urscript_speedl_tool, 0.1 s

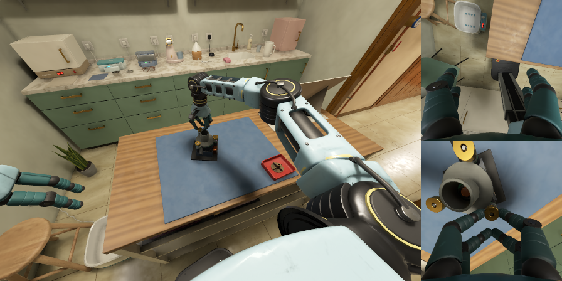R -44 461 529, 0 100 0, -92 0 40, 18, tips 19 -17 131, 19 17 131, -19 6 127, -19 -6 127. L -329 282 81, 0 100 0, 88 0 47, 112, tips 19 66 131, 19 -66 131, -19 -66 131, -19 66 131. Base. Head -28 47. Camera 578, 0 73 69, 100 0 0

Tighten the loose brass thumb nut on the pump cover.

speedl(in_tool([0.000, 0.000, 0.000, 0.00, 0.00, -0.06]), a=5) # right
rq_move(247) # right
set_thumb([0.000, -0.062, 0.032]) # right
set_index([0.000, 0.095, 0.050]) # right
set_middle([0.000, 0.035, 0.015]) # right
set_ring([0.000, -0.037, 0.017]) # right
speedl(in_tool([0.000, 0.000, 0.000, 0.00, 0.00, 0.00]), a=5) # left
rq_move(0) # left
set_thumb([0.000, 0.000, 0.000]) # left
set_index([0.000, 0.000, 0.000]) # left
set_middle([0.000, 0.000, 0.000]) # left
set_ring([0.000, 0.000, 0.000]) # left
set_base([0.000, 0.000, 0.00])
set_head([0.00, 0.00])
